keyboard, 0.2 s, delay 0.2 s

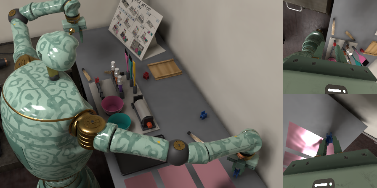R 409 1119 674, 0 100 0, 90 0 -44, 20. L -329 898 1300, 0 100 0, 94 0 34, 36. Base. Camera 1160, 0 70 71, 100 0 0

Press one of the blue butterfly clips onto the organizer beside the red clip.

R> r18 x20
